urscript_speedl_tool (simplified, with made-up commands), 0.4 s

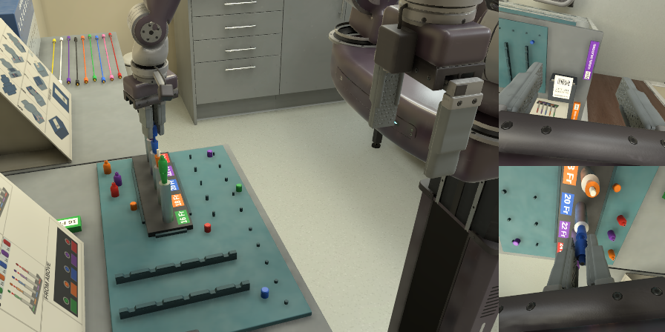R -194 475 886, -6 99 9, -78 0 -62, 16. L 166 237 430, 0 100 -1, 30 -1 -95, 94. Base. Camera 644, 1 54 84, 100 -1 0

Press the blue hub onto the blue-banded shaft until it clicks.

right: speedl(in_tool([0.005, -0.001, 0.034, 0.00, 0.00, 0.00]), a=5)
right: rq_move(255)
left: speedl(in_tool([-0.001, 0.000, 0.000, 0.00, 0.00, 0.00]), a=5)
left: rq_move(0)
set_base([0.000, 0.000, 0.000])
